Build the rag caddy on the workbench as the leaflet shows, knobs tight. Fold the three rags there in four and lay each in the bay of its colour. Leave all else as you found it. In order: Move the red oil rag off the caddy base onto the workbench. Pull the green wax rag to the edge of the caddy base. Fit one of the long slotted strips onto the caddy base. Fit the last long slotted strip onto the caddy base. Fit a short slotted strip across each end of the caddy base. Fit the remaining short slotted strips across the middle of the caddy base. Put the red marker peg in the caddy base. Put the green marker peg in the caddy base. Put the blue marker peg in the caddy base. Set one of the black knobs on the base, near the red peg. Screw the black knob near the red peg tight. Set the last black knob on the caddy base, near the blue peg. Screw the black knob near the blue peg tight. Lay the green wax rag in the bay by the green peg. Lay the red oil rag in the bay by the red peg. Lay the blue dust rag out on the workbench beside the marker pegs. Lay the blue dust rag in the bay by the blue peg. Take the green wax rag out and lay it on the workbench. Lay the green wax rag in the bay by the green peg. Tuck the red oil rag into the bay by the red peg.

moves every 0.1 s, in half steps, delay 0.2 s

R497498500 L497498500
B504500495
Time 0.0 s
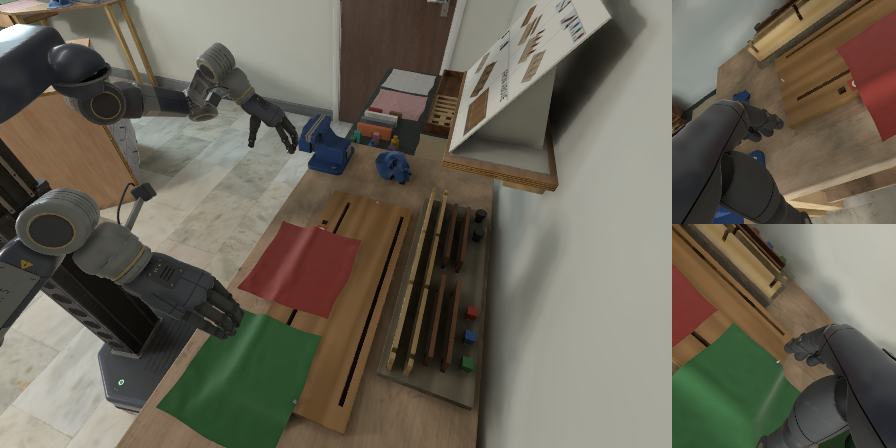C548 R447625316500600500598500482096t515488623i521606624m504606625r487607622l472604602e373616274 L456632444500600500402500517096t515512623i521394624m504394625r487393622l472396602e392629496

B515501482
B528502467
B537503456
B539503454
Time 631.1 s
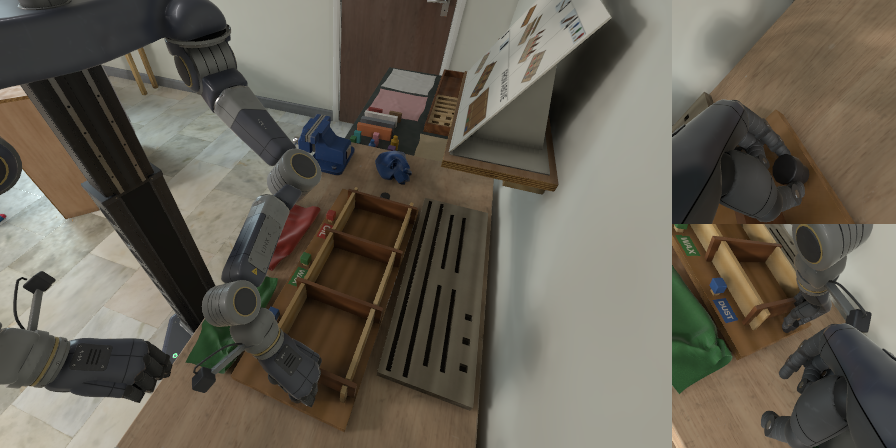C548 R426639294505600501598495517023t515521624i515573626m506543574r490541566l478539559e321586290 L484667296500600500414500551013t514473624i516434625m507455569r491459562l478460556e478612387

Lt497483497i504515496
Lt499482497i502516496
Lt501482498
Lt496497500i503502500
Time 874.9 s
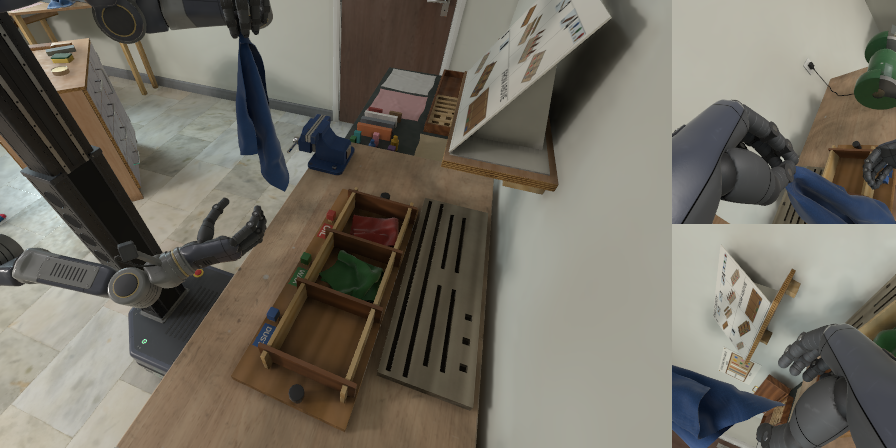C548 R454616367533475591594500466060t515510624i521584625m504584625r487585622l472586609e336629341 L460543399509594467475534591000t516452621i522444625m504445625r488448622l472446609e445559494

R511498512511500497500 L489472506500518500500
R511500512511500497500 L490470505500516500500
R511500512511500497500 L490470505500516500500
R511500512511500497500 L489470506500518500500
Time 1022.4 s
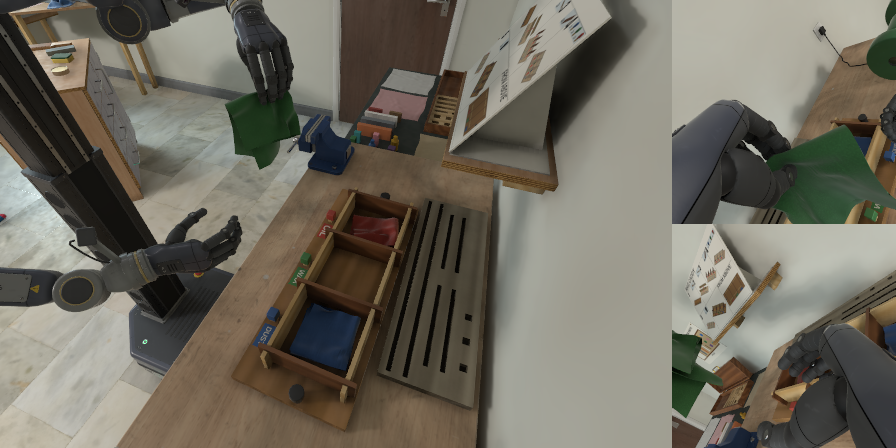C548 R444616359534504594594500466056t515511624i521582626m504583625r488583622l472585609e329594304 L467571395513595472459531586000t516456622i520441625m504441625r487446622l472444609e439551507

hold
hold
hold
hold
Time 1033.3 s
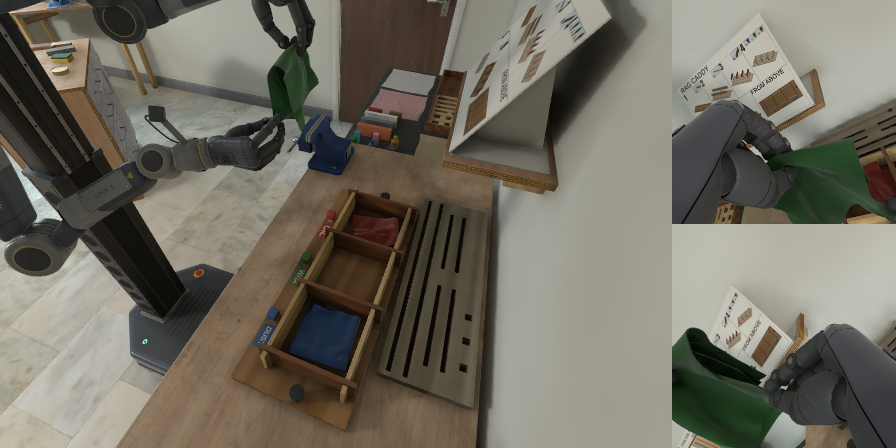C548 R471586396568482571572500431000t515542625i524550626m503548625r488547621l472549609e353631353 L481557411530595495406531516000t515456622i520441625m504442625r487446622l472444609e444542492

Ri497487495
hold
hold
hold
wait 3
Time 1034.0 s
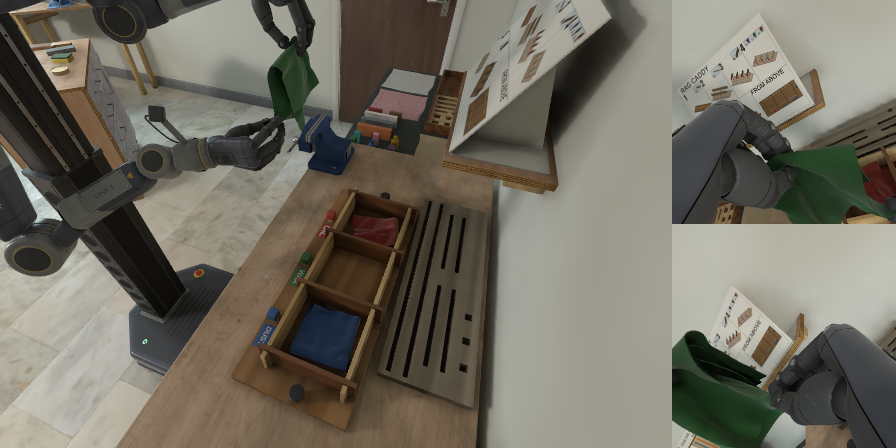C548 R471586396568482571572500431000t513543624i520550626m503548625r488547621l472549609e353631353 L481557411530595495406531516000t515456622i520441625m504442625r487446622l472444609e444542492

hold
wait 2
R497496497497500503500e511494478 L496500502497502500500
R497492495492498506500e518488462 L497502503493502502500
R495490493488498508500e520480454 L499506504490504505500
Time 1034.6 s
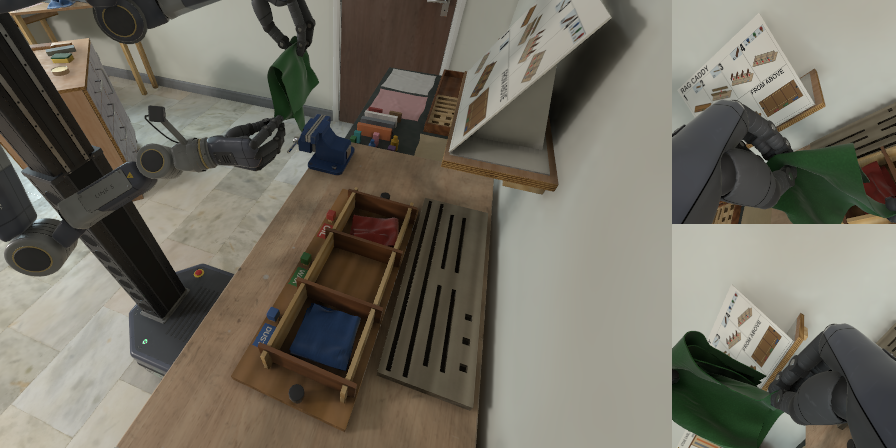C548 R471585396568484571572500431000t513543624i520550626m503549626r488547621l472549609e354631351 L481557411530595494406531517000t515456622i520441625m504442625r487446622l472444609e444543493

R495490493485498508500 L497508503488506505500
R495490493484496509500 L498506506486506504500
R495490493482496511500 L496506507486506504500
R494488492482496511500 L498506506488506505500
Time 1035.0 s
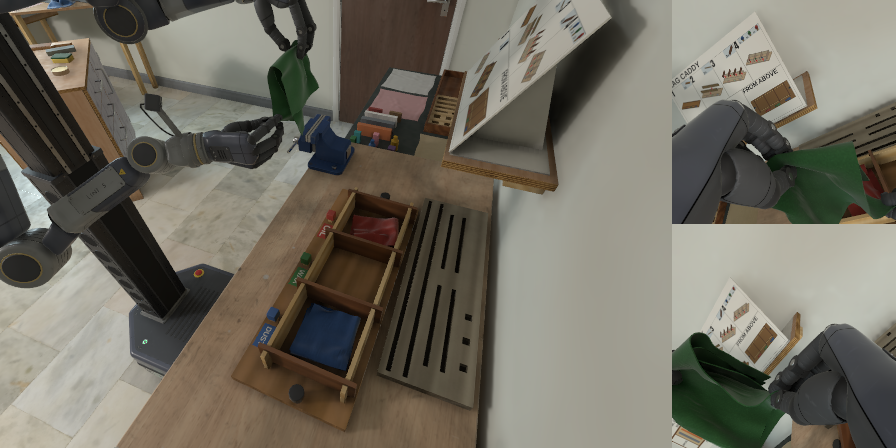C548 R471584395567496574574497432000t513543624i520551626m503549626r488547621l472549609e358626341 L481558411527595484406529517000t515456622i520441625m504442625r487446622l472444609e444548497

R495488490482496511500 L498506506488506505500
R497488492484496509500 L498508506486506504500
R495490493484496509500 L496508504485506505500
R494490495482496511500 L498506506486506506500
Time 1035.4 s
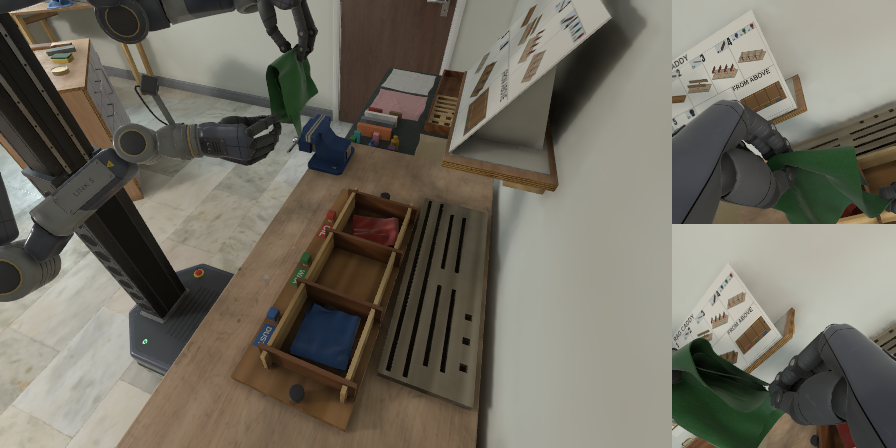C548 R470582393565511575576494435000t513543624i520551626m503549626r488547621l472549609e364618329 L481560412523594473406528519000t515456622i520441625m504442625r487446622l472444609e442555502

R495488493482496511500 L498506506488506505500
R495488493484498509500e526446459 L498508506486506504500
R495488493484498509500e525446463 L498508506486506504500
R495488493484496509500e524446467 L496508504488506505500
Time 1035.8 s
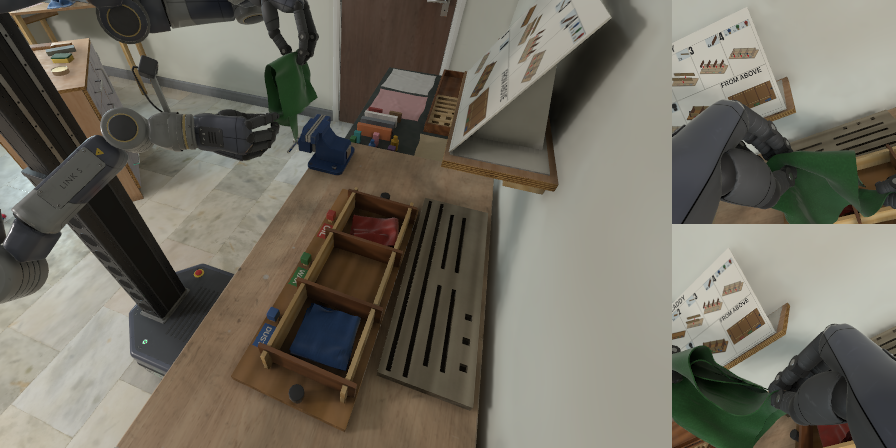C548 R469581392562525574578492438000t513543624i520551626m503549626r488547621l472549609e369607320 L481562413517591463406526520000t515456622i520441625m504442625r487446622l472444609e440563506

R495488493482496508500 L497508503488506505500
R495488493482498508500 L499508504485504505500e487530515
R497488495484498509500 L497508503485504505500
R496488496482498511500 L496510504486506506500
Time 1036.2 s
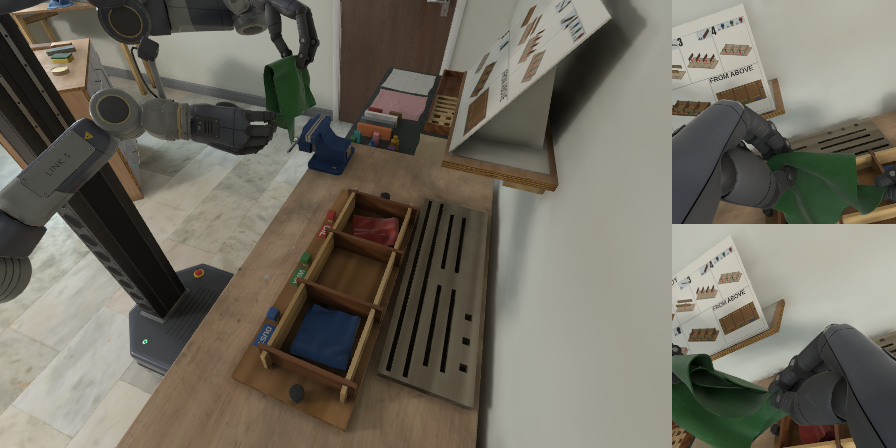C548 R469579390558539571580490440000t513543624i520551626m503549626r488547621l472549609e374596314 L481564414512587453406525522000t515456622i520441625m504442625r487446622l472444609e438570509

R496488496481498510500 L496510504488506505500
R496488496482498508500 L497510503488506505500
R497490495482498508500 L497510500486506506500
R497490495482498508500e515448489 L497510500486506506500
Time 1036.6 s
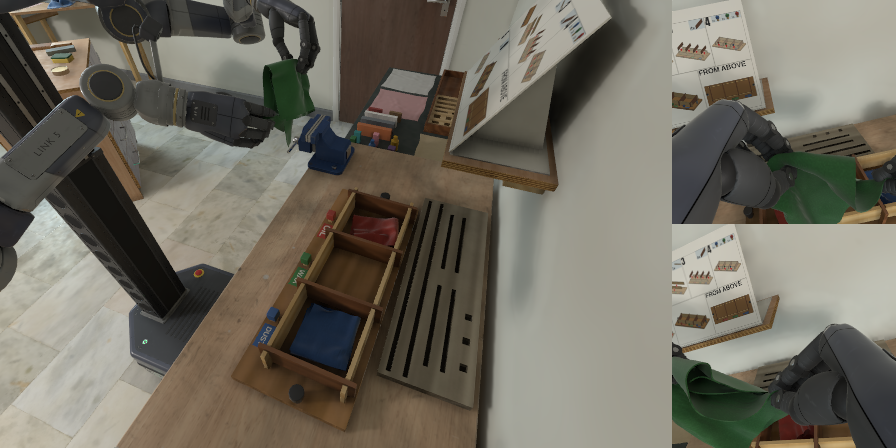C548 R468577389554552566581488443000t513543624i520551626m503549626r488547621l472549609e378586311 L480566414506582444406523523000t515456622i520441625m504442625r487446622l472444609e435577511

R497488497482498508500 L497510500486506506500
R497488497482498508500 L496510502486504506500
R497488497482498508500 L496512502486504506500
R496488496481500507500 L497512500485506505500
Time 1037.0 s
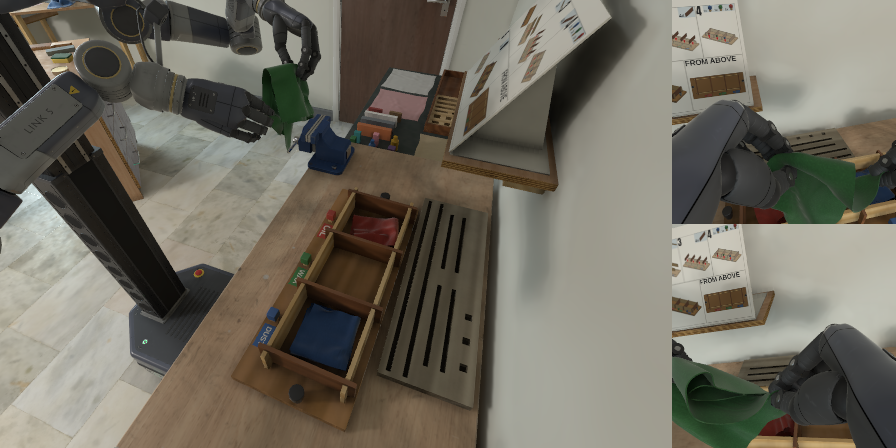C548 R468576388549564559583485446000t513543624i520551626m503549626r488547621l472549609e381575310 L480569414500576435405521525000t515456622i520441625m504442625r487446622l472444609e432585511

R496490496481500507500 L496510499485506505500
R497490497481498507500 L496510499486506506500
R497488497482500505500 L496512499488506508500
R496488499482500505500 L497514497486504506500
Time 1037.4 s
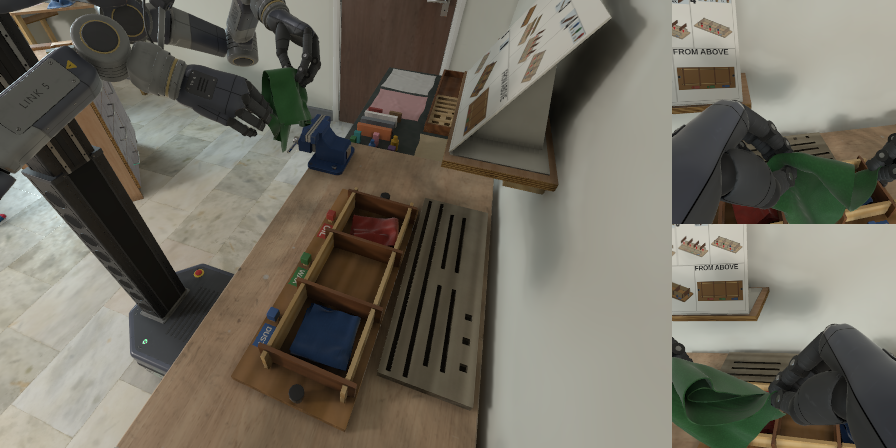C548 R468574386545575549584482449000t513543624i520551626m503549626r488547621l472549609e385567311 L479571413493568427406519527000t515456622i520441625m504442625r487446622l472444609e428592511

R496490499481500507500e515460508 L496514496486504506500
R497490497482500508500e513456512 L496512499486506506500
R497490497482498508500 L496512499486506506500e484522497
R497490497482498505500 L497514497486506506500
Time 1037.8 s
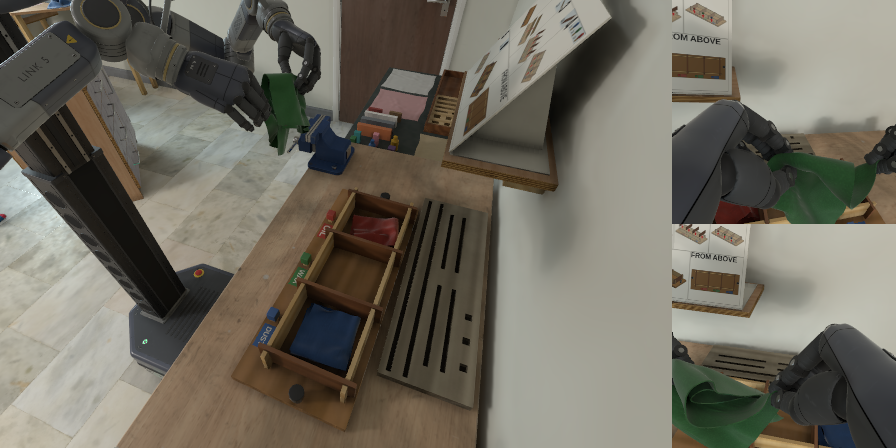C548 R468573386542582539585480451000t513543624i520551626m503549626r488547621l472549609e387560312 L479574413488561422406517528000t515456622i520441625m504442625r487446622l472444609e425598509

R496490499482500505500 L496512496488506505500
R496490499481500507500 L496512496486506506500
R497490497481500507500 L497512497486504506500
R496490499481500507500 L494514498488504508500
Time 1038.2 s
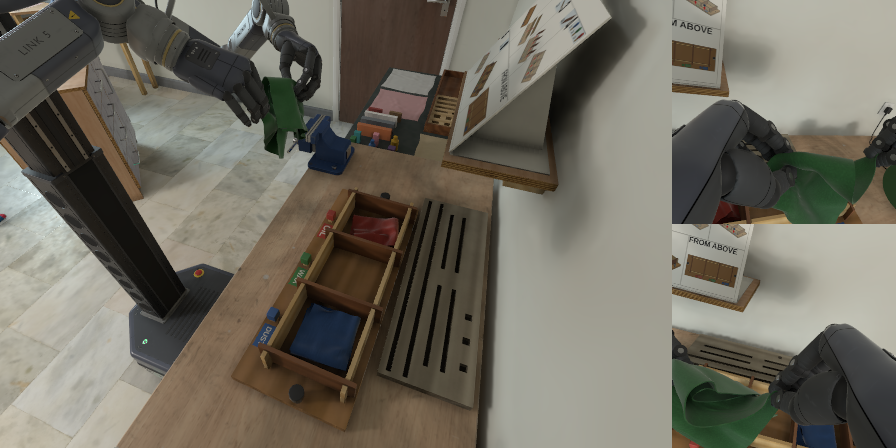C548 R467570385537589526587477455000t513543624i520551626m503549626r488547621l472549609e390551316 L478577412481551416406516531000t516456622i520441625m504442624r487446622l472444609e421605508

R497490497482500505500 L494514498488506508500
R496492499486500506500 L496510499490506505500
R497494497490500505500 L497506497493504502500
hold
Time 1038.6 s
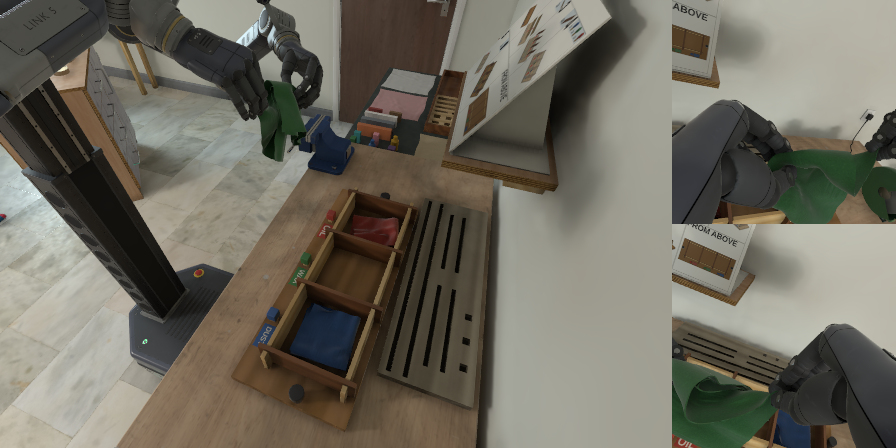C548 R467569384532594514588476458000t513543624i520551626m503549626r488547621l472549609e393545319 L478579411475542413407514533000t516456622i520441625m504442624r487446622l472444609e418610505

L496500499499500501500
L496498499
hold
hold
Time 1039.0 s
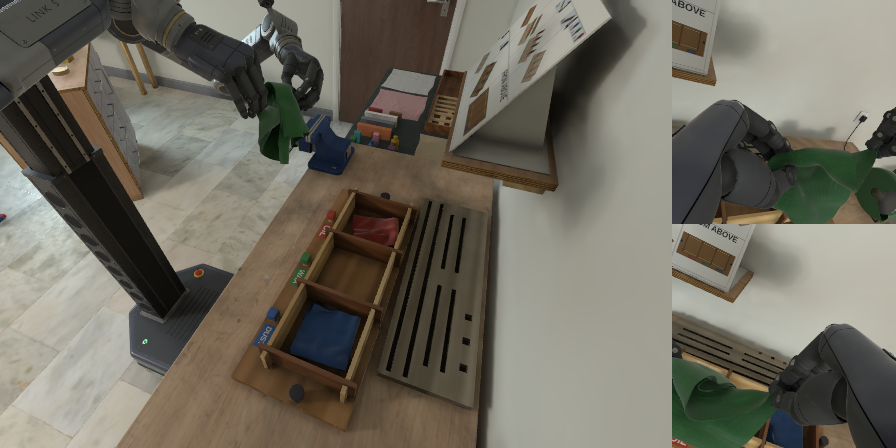C548 R467569384531594512588476459000t513543624i520551626m503549626r488547621l472549609e393545320 L478580411474540412407514534000t516456622i520441625m504442624r487446622l472444609e417611504

hold
hold
L496498496
R496500499
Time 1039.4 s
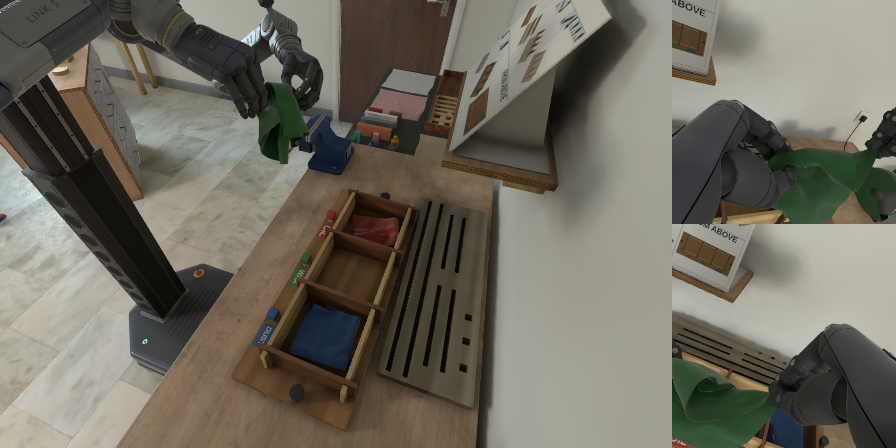C548 R467569384531594512588476459000t513543624i520551626m503549626r488547621l472549609e393545320 L478580411474540412407514534000t516456622i520441625m504442624r487446622l472444609e417610504

hold
hold
hold
hold
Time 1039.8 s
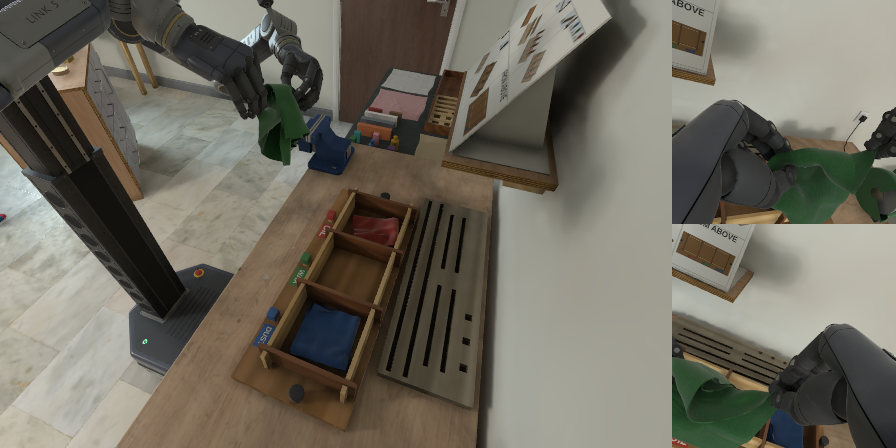C548 R467569384531594512588476459000t513543624i520551626m503549626r488547621l472549609e393545319 L478580411474540412407514534000t516456622i520441625m504442624r487446622l472444609e417610504

hold
L497500500
Lt501494497i500508497m500503499r500499500l500499500
L499498501t500504501i500502499m500499500r500495500l500495500
Lt499511503i501497501m500497501r500493500l500494500
L496498502t499513503i500495501m500495501r500492500l500493500
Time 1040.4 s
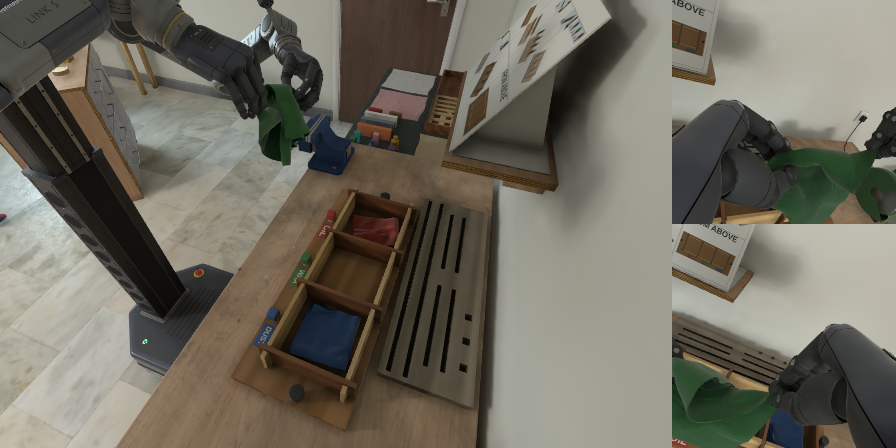C548 R467569384531594512588476459000t513543624i520551626m503549626r488547621l472549609e393545319 L478580411474540412407514534000t516456622i521442625m504442624r487445622l472443609e417610504

L496500502497500500500t500511502i500493501m500495501r500494500l501494500
Lt500505500i500497500m500498500r500497500
L499498501t500505500i500496500m500496500r500496500l500495500
L499498504t500502500i500498500m500498500r500498500l500497500
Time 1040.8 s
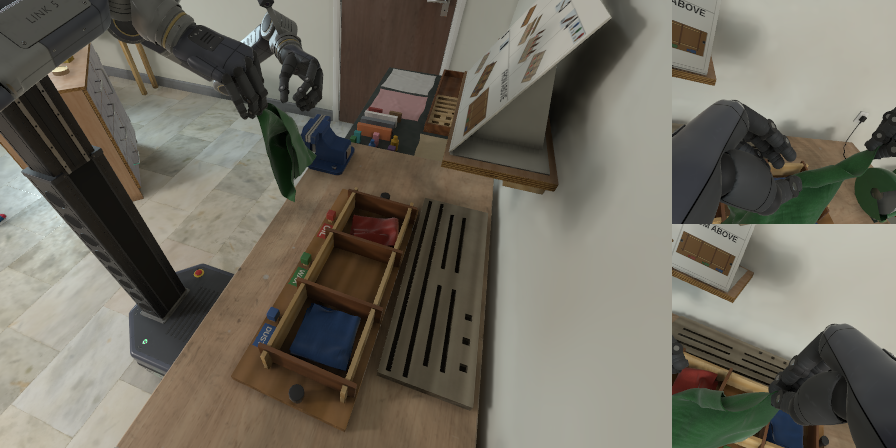C548 R467569384531594512588476459000t513543624i520551626m503549626r488547621l472549609e393545319 L478580411474539412407514534018t515470625i521436626m504437626r487436622l473435609e417611504

L499500504499500501500t500505500i500495500m500494500r500494500l500495500
L499500504t500503500i500497500m500497500r500497500l500497500
L499500507499500501500t500506500i500494500m500494500r500494500l500494500
L499502510497500500500t500503500i500498500m500498500r500498500l500498500
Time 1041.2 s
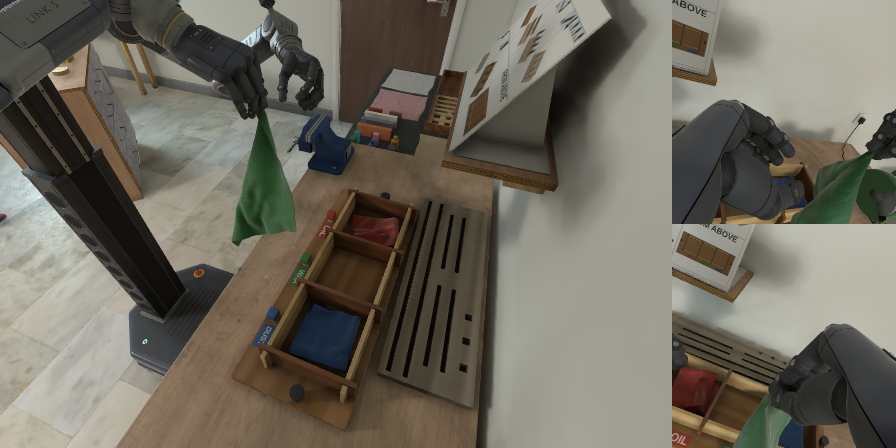C548 R467569384531594512588476459000t513543624i520551626m503549626r488547621l472549609e393545319 L478580412474538411407513534027t515474625i521432626m504432625r487431622l473429610e416611504

L498502511496500502500t500506500i500494500m500494500r500494500l500494500
L498500511t500503500i500498500m500497500r500498500l500498500
L499500513499498501500t500506500i500494500m500494500r500494500l500494500
L501502511497498503500t501503500i500498500m500498500r500498500l500498500
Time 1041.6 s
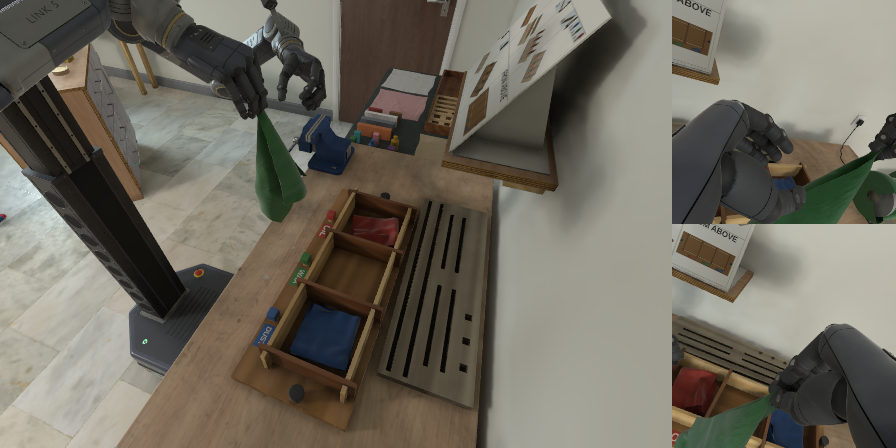C548 R467569384531594512588476459000t513543624i520551626m503549626r488547621l472549609e393545319 L478580414473536411407513533038t515480625i521426626m504426626r487426622l472424610e415613504

L498502509t501504500i500496500m500496500r500496500l500496500
L498500506499500501500t500503500
hold
hold
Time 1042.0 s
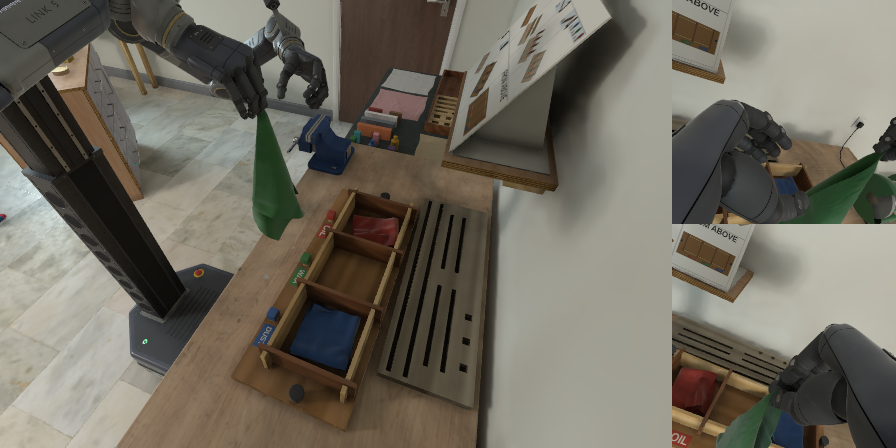C548 R467569384531594512588476459000t513543624i520551626m503549626r488547621l472549609e393545319 L479581417474534410406512532047t515484625i521422626m504422626r487422622l472419610e413614504

hold
hold
hold
hold
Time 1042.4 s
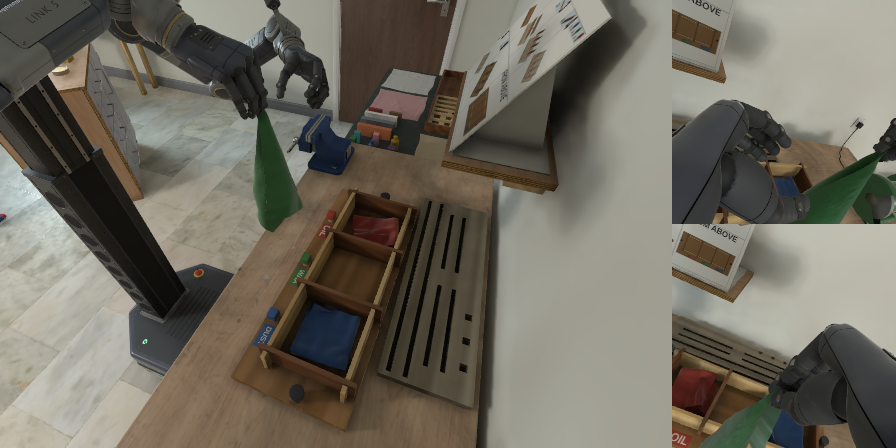C548 R467569384531594512588476459000t513543624i520551626m503549626r488547621l472549609e393545319 L479581417474534410406512532049t515486625i521421626m504421626r487421622l472419610e413614504

hold
hold
hold
hold
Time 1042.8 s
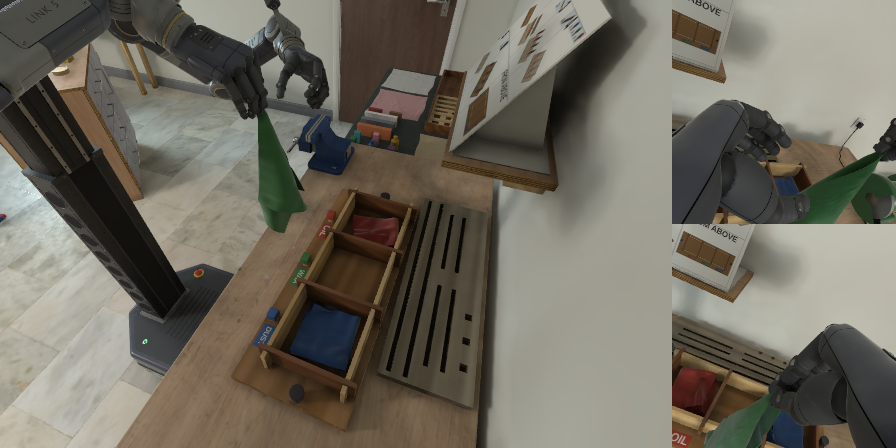C548 R467569384531594512588476459000t513543624i520551626m503549626r488547621l472549609e393545319 L479581417474534410406512532049t515486625i521421626m504421626r487421622l472419610e413613504

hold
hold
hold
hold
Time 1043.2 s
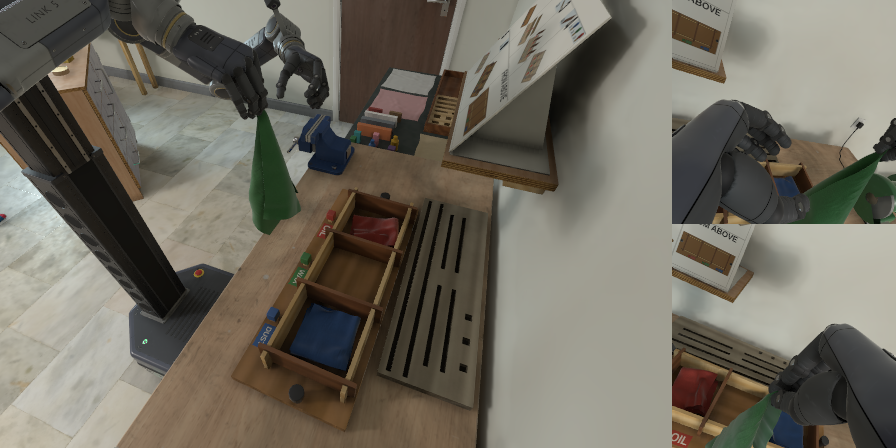C548 R467569384531594512588476459000t513543624i520551626m503549626r488547621l472549609e393545319 L479581417474534410406512532049t515486625i521421626m504421626r487421622l472419610e413613504

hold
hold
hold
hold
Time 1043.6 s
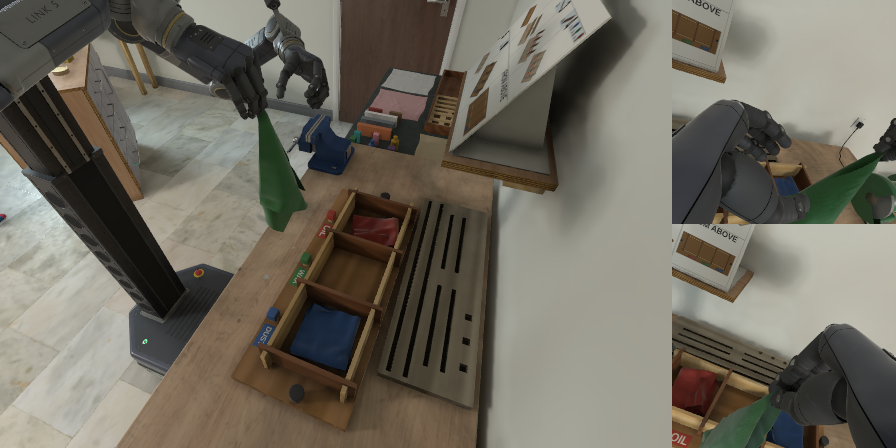C548 R467569384531594512588476459000t513543624i520551626m503549626r488547621l472549609e393545319 L479581417474534410406512532049t515486625i521421626m504421626r487421622l472419610e413613504

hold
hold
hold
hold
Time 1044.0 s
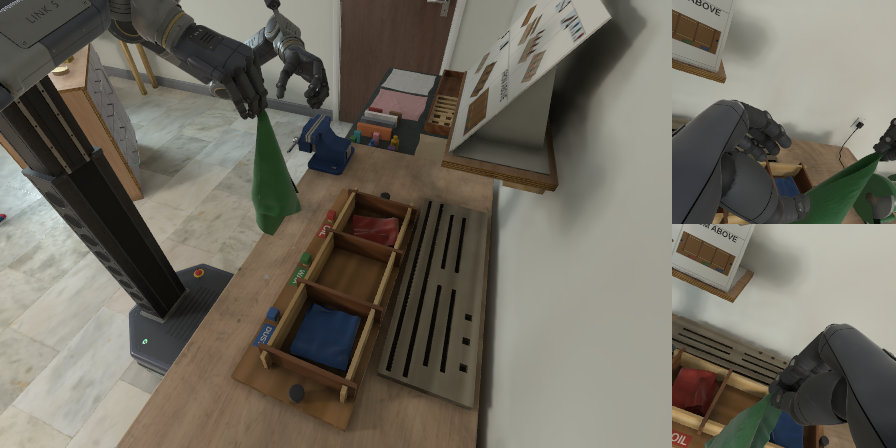C548 R467569384531594512588476459000t513543624i520551626m503549626r488547621l472549609e393545319 L479581417474534410406512532049t515486625i521421626m504421626r487421622l472419610e413613504

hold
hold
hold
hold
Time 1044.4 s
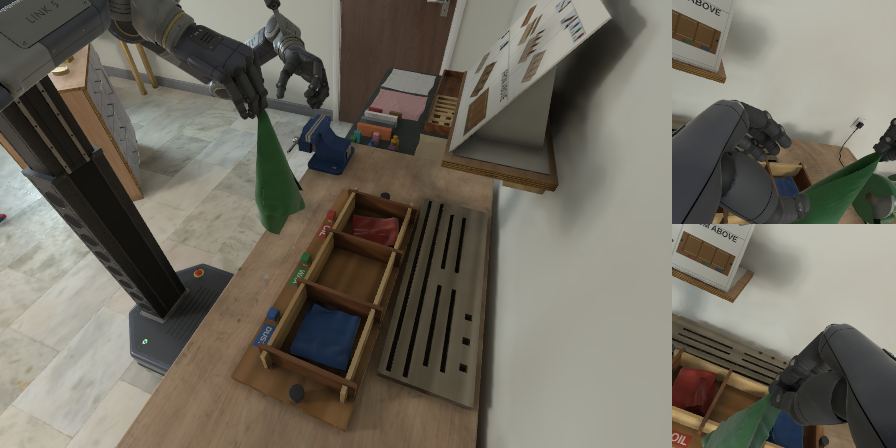C548 R467569384531594512588476459000t513543624i520551626m503549626r488547621l472549609e393545319 L479581417474534410406512532049t515486625i521421626m504421626r487421622l472419610e413613504

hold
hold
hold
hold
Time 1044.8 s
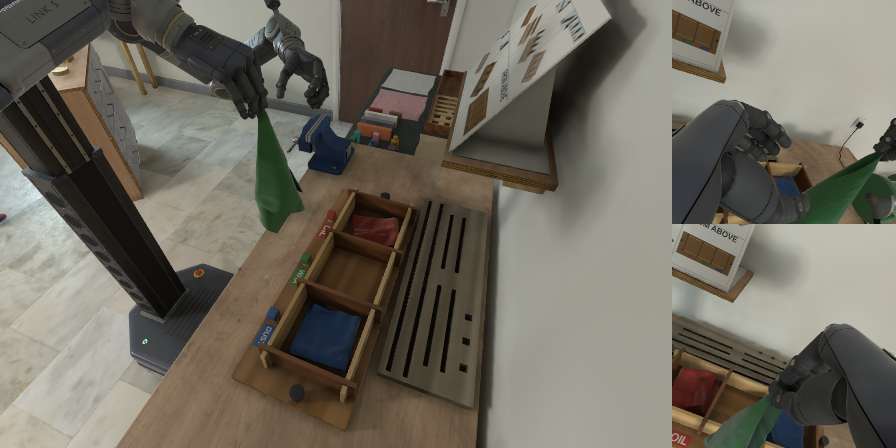C548 R467569384531594512588476459000t513543624i520551626m503549626r488547621l472549609e393545319 L479581417474534410406512532049t515486625i521421626m504421626r487421622l472419610e413613504

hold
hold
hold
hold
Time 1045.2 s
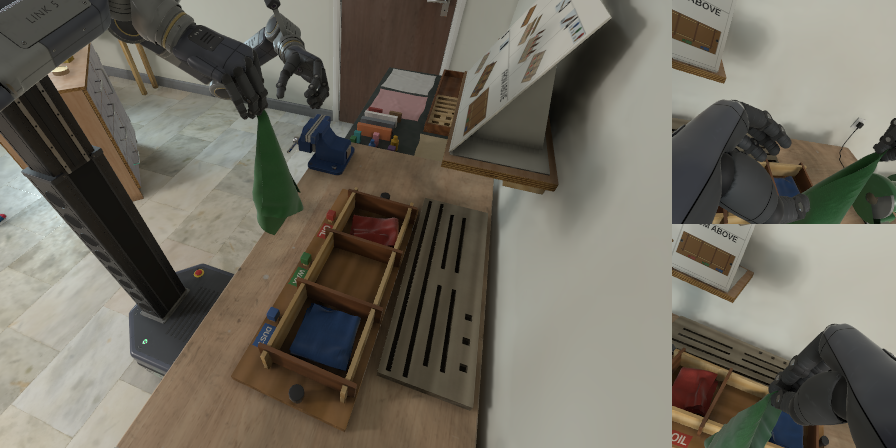C548 R467569384531594512588476459000t513543624i520551626m503549626r488547621l472549609e393545319 L479581417474534410406512532049t515486625i521421626m504421626r487421622l472419610e413613504

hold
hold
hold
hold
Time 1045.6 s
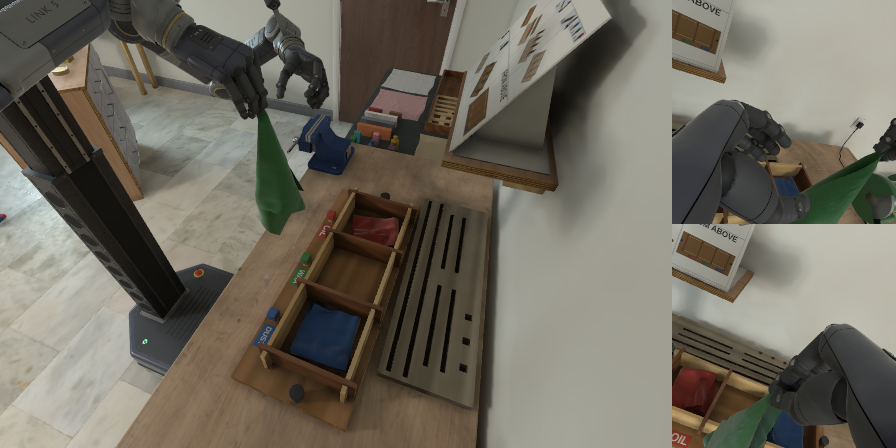C548 R467569384531594512588476459000t513543624i520551626m503549626r488547621l472549609e393545319 L479581417474534410406512532049t515486625i521421626m504421626r487421622l472419610e413613504

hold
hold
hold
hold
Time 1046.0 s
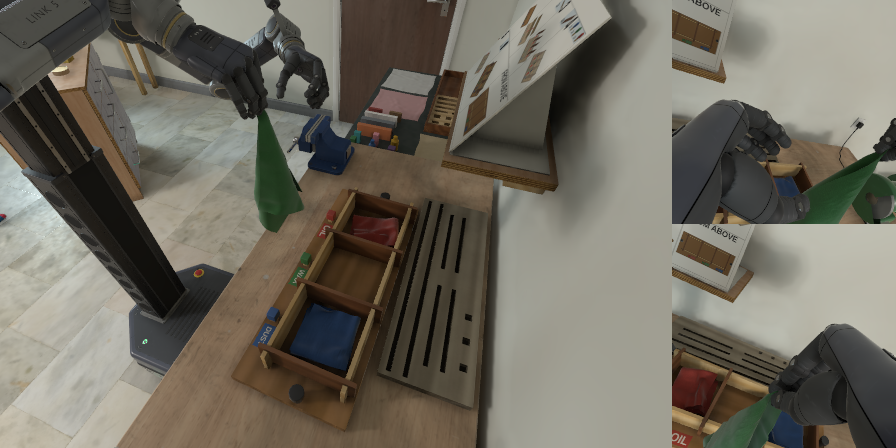C548 R467569384531594512588476459000t513543624i520551626m503549626r488547621l472549609e393545319 L479581417474534410406512532049t515486625i521421626m504421626r487421622l472419610e413613504

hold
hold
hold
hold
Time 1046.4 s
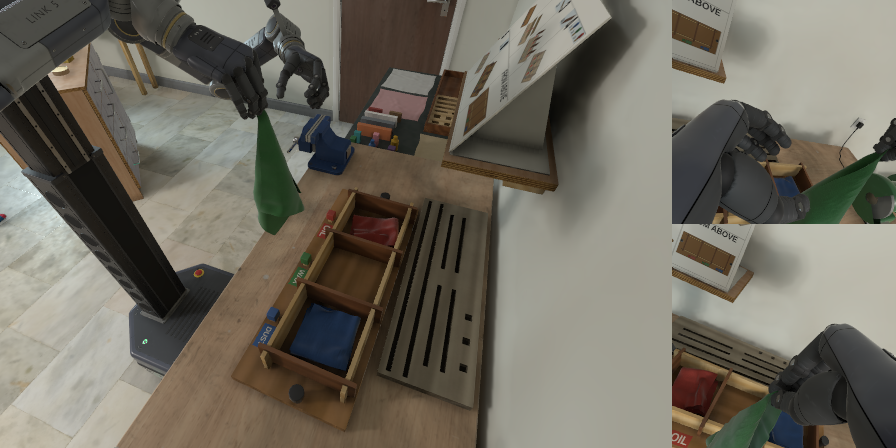C548 R467569384531594512588476459000t513543624i520551626m503549626r488547621l472549609e393545319 L479581417474534410406512532049t515486625i521421626m504421626r487421622l472419610e413613504

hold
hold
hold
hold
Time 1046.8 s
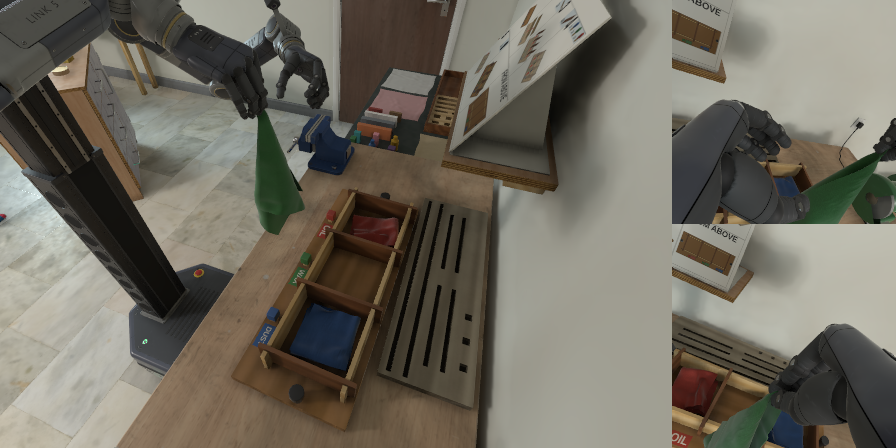C548 R467569384531594512588476459000t513543624i520551626m503549626r488547621l472549609e393545319 L479581417474534410406512532049t515486625i521421626m504421626r487421622l472419610e413613504

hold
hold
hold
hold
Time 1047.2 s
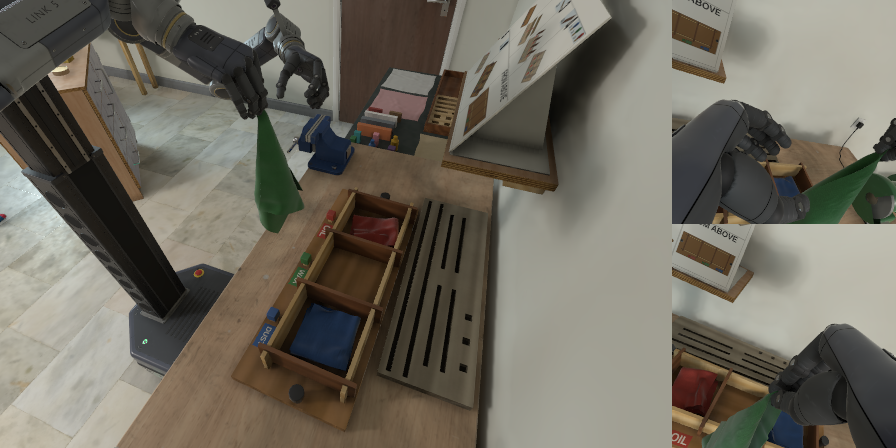C548 R467569384531594512588476459000t513543624i520551626m503549626r488547621l472549609e393545319 L479581417474534410406512532049t515486625i521421626m504421626r487421622l472419610e413613504

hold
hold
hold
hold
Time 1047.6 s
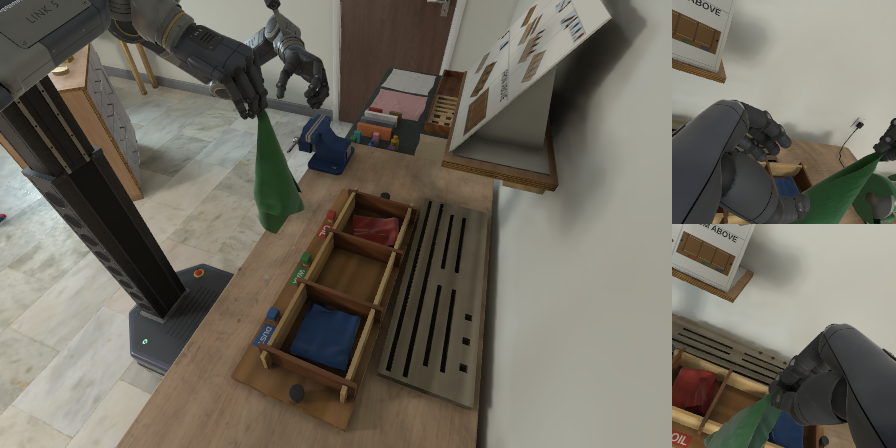C548 R467569384531594512588476459000t513543624i520551626m503549626r488547621l472549609e393545319 L479581417474534410406512532049t515486625i521421626m504421626r487421622l472419610e413613504

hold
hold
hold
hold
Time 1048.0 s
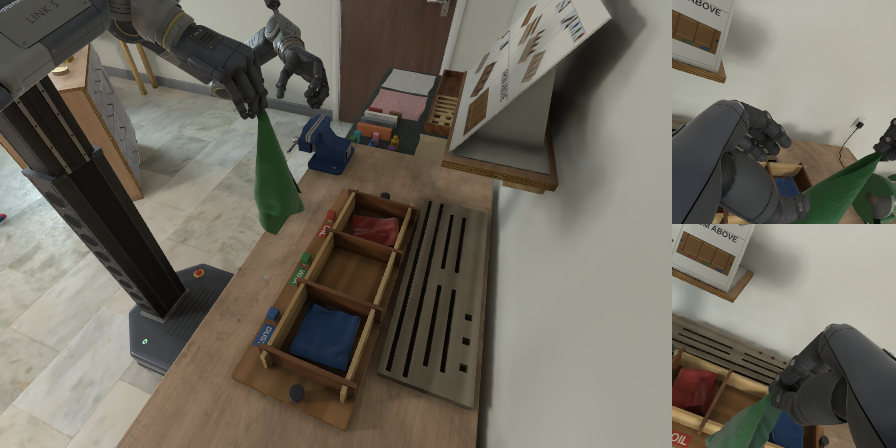C548 R467569384531594512588476459000t513543624i520551626m503549626r488547621l472549609e393545319 L479581417474534410406512532049t515486625i521421626m504421626r487421622l472419610e413613504

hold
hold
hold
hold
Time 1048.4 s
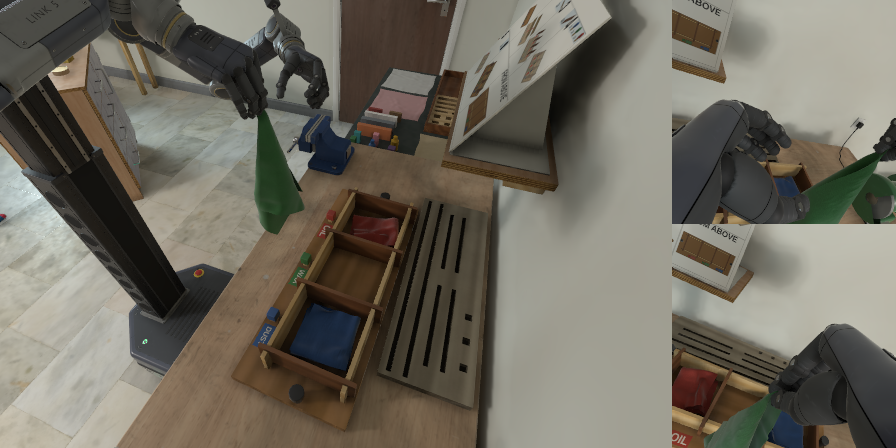C548 R467569384531594512588476459000t513543624i520551626m503549626r488547621l472549609e393545319 L479581417474534410406512532049t515486625i521421626m504421626r487421622l472419610e413613504

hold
R497498500496500499500 L496506502497498500500
R500496500493502496500 L493514505496496502500
R500496500490504496500 L491520508495494503500e477516498
R500496500487504497500 L488524508495494503500t500499500m500501500
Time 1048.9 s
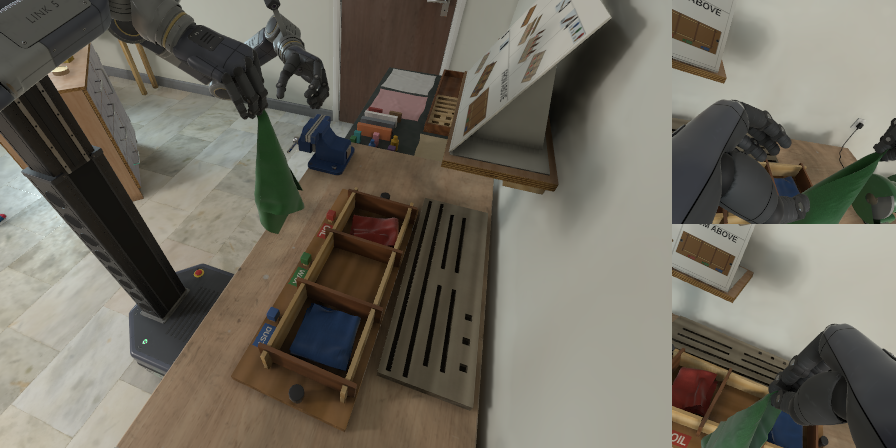C548 R467569384532594511588475459000t513543624i520551626m503549626r488547621l472549609e393544320 L479581417474533409406512531049t515486625i521421626m504421626r487421622l472419610e412614504

R501496501486504495500 L489528509493494505500
R503496500484506494500e510478519 L491528508493492505500i500501500r500501500l500501499
R501496499486506495500 L491528508493492505500
R500496500486506495500 L488528508495494503500
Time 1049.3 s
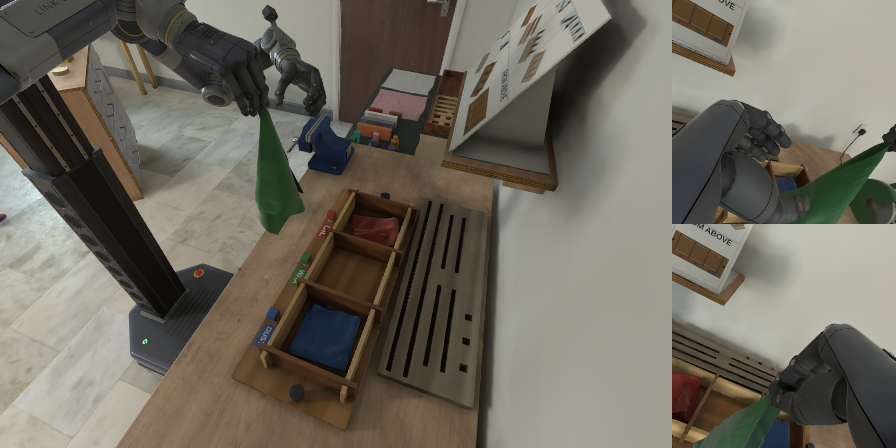C548 R468568384535594501586469459000t513543624i520551626m503549626r488547621l472549609e395542323 L478587419477528407404510527049t515485625i521421626m504421626r487421622l472419610e405619503

R500498500484506497500 L488528508496494504500
R503496500484506497500 L489526506495492506500t500499500m500501500
R503496500486506495500 L488526505493492505500
R503496500484506494500 L488524505495492503500t500498500i500501500r500501500l500501500
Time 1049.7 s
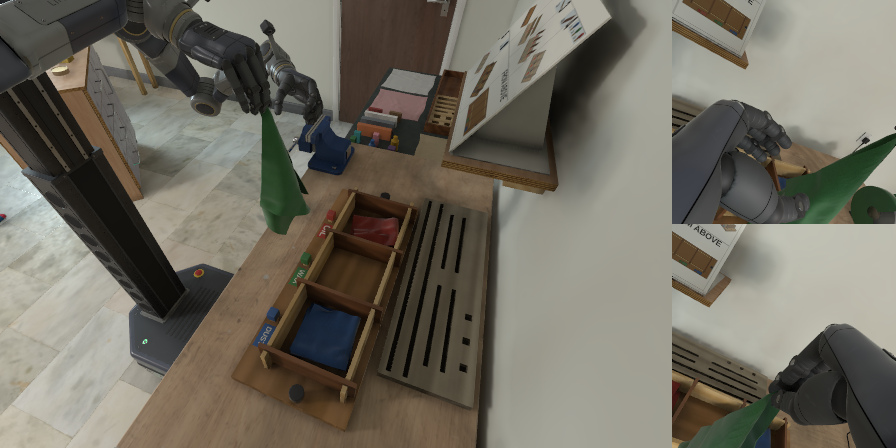C548 R469568383538592487582460459000t513543624i520551626m503549626r488547621l472549609e398537328 L476594421482523404402508520048t515485625i521422626m504422626r487421622l472420609e395626497

R503496500486508495500 L486522504497492503500t500499500
R503496500486508495500 L486518504497494503500
R503496500484508497500 L486518504496494502500
R503496500484510497500 L487518502496494502500m500501500
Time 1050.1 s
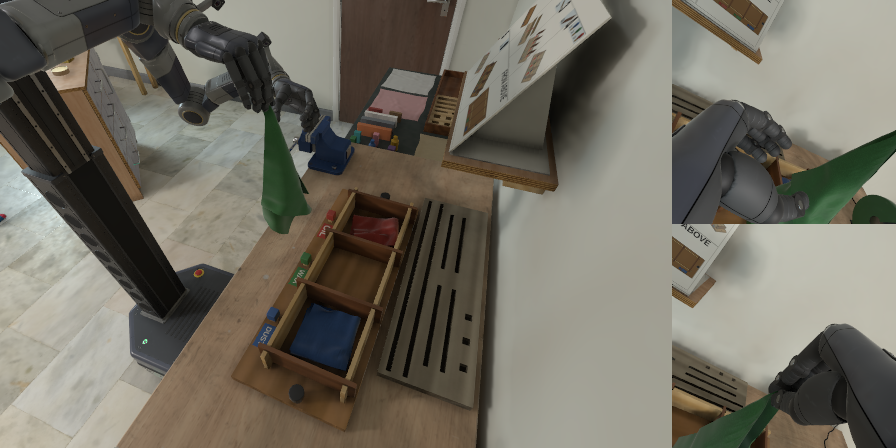C548 R471567383540588475579453460000t513543624i520551626m503549626r488547621l472549609e400535334 L474599422488519402401506513046t515483625i521423626m504422626r487422622l472420609e386631490

R503498500486510495500e510488531 L487516502496492502500
R504498498486508495500 L486514501497492503500
R503496500486508495500 L484514499499494501500
R503496500486510495500 L484512499497494500500t500499500i500501500r500501500
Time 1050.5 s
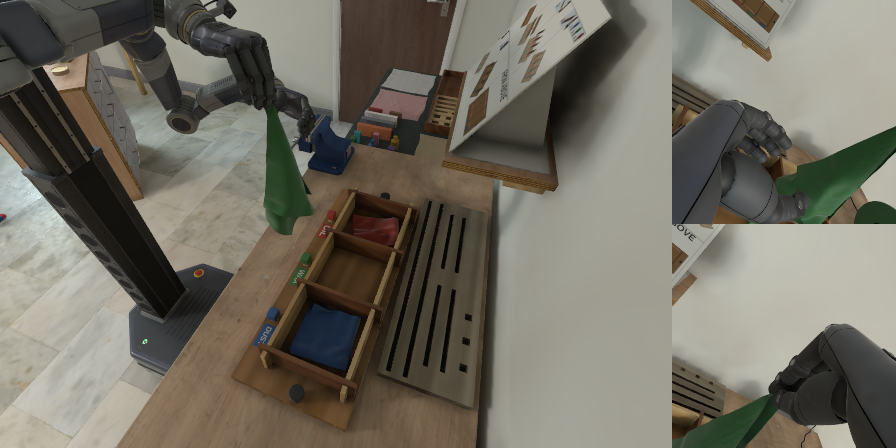C548 R472566382540584464575447460000t513543624i520551626m503549626r488547621l472549609e402533338 L472602423492515401400505508045t515483625i521423626m504423626r487422622l472420609e381633485

R506498500487510497500 L484512499496494502500
R506500500487510497500 L486512501497494503500l500501500
R503498500486510495500 L486512498499494501500
R503498500486510495500 L486512498499492501500
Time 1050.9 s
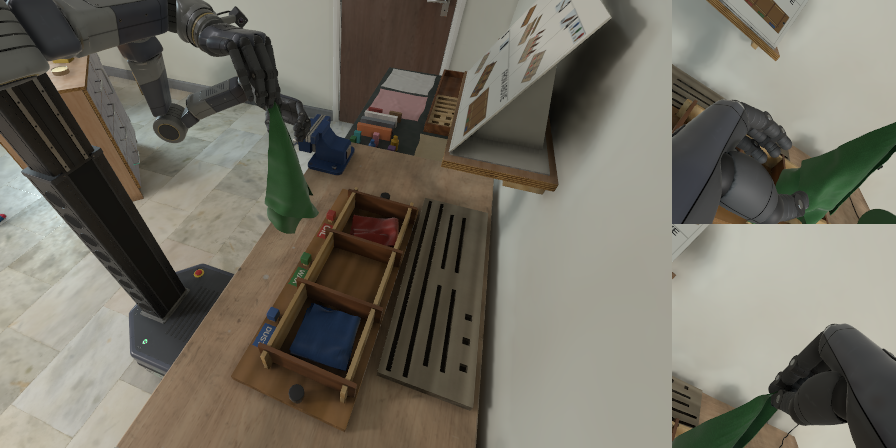C548 R474566382540578451570440461000t513543624i520551626m503549626r488547621l472549609e405533346 L469606423498513401400503502044t515483625i521424626m504423626r487423622l472421609e372635473

R504498498487510497500 L484512499499492501500
R504498498487510497500 L484512499499494501500m500501500r500501500
R504498498486510495500 L486510498497494500500e480492450
R504498501486510495500 L487510499497494500500e480490447
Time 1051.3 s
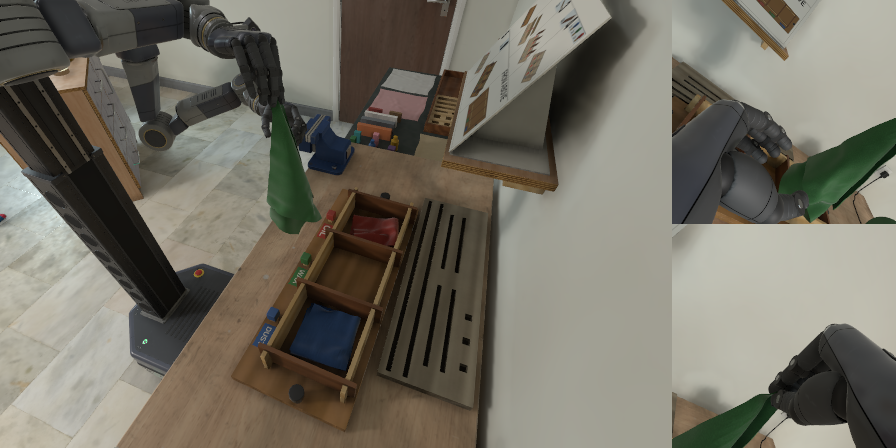C548 R475565382538571440565434463000t513543624i520551626m503549626r488547621l472549609e407533352 L467608423503511401400501497044t515483625i521424626m504423626r487423622l472421609e367634461

R506498500487510497500 L486512501499494501500
R506498500487508497500 L486512501499494501500t500499500i500501500l500501500
R503498500490508496500 L487508499499496501500
R500498500493506496500 L490506499499496501500
